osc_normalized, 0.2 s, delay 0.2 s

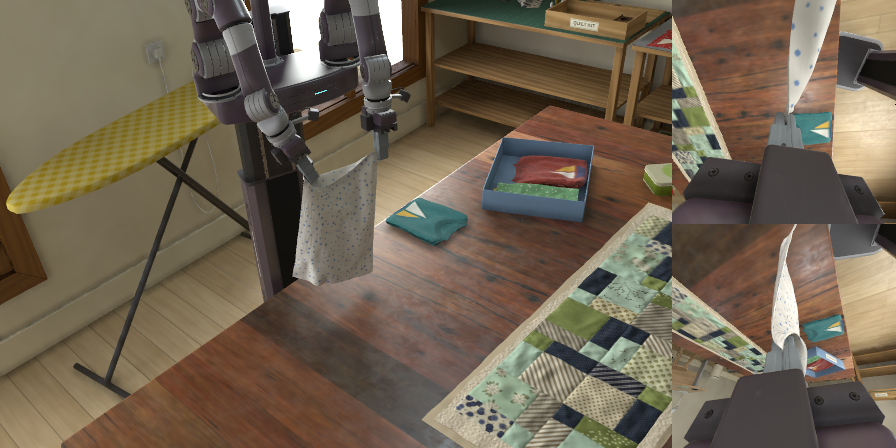R 449 -103 394, 10 40 -91, -99 -2 -12, 4. L 439 101 384, 8 -3 -100, -100 -2 -8, 2. Base. Camera 1784 -618 1214, -76 32 -56, 44 89 -9

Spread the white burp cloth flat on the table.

[-0.005, 0.002, -0.006, 0.000, 0.000, 0.000, 1.00, 0.008, 0.003, 0.002, 0.004, 0.020, -0.001, 0.93, 0.000, 0.000, 0.000]
